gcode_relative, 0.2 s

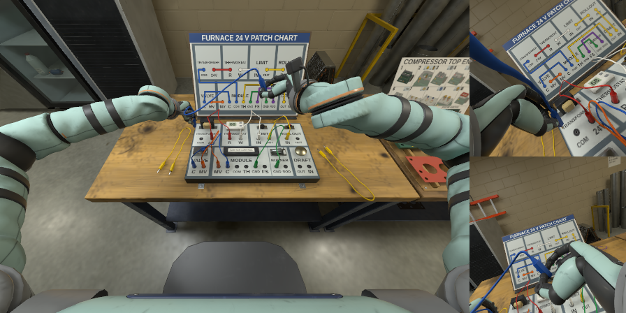R 500 -71 343, 43 77 -47, 87 -49 0, 3, tips 16 26 90, 17 47 92, 6 37 53. L 585 164 161, 11 -21 -97, -99 0 -11, 0, tips 12 -30 104, 20 -48 106, 4 -38 102. Base. Head 0 49. Camera 119 0 572, 58 0 -81, 0 -100 0

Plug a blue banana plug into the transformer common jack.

T1 G91 G1 X-0.9 Y-2.4 Z-43.8 A0.0 B0.0 C0.0 S0.0
T2 G91 G1 X1.7 Y7.9 Z-22.1 A0.0 B0.0 C0.0 S0.0
